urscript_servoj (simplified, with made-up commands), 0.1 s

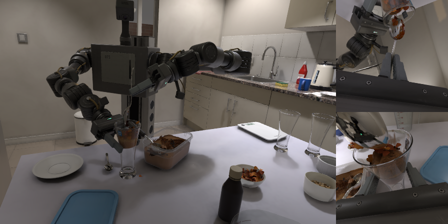R joints 73 -18 -81 50 -23 -3 -112, 603 339 112, 28 88 -38, 95 -30 0, 60. L joints 117 79 -106 119 -32 9 64, 553 330 271, 64 -63 -44, 76 44 48, 7. Torso joints 601. Camera 1111 634 404, -91 -30 -29, -33 94 6
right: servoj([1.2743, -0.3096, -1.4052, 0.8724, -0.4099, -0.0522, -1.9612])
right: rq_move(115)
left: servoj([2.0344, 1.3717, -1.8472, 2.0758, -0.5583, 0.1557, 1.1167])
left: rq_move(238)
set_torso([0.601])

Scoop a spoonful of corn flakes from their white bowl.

right: servoj([1.2738, -0.3107, -1.4049, 0.8703, -0.4090, -0.0505, -1.9613])
right: rq_move(138)
left: servoj([2.0821, 1.4039, -1.8195, 2.0735, -0.6402, 0.1749, 1.0912])
left: rq_move(255)
